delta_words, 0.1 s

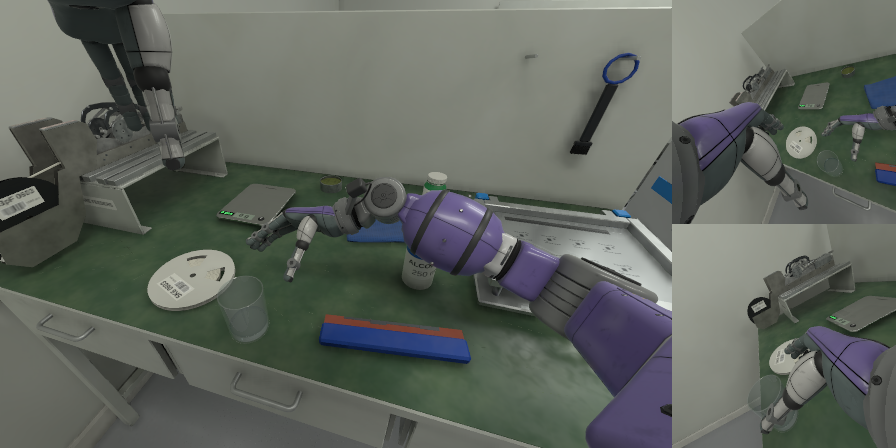R -114 330 375, -63 52 -57, -67 0 74, 96, tips 15 -12 123, 21 106 124, 4 106 125, -13 107 122. L -155 81 261, 0 100 0, 49 0 -87, 96, tips 15 12 123, 21 -106 124, 4 -106 125, -13 -107 122. Camera 466, 0 57 82, 100 0 0

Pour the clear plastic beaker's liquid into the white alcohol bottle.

R left 3 down 6 near 3 tipaway 0 close 2t500505501i500495501m500495500r500495500 L right 0
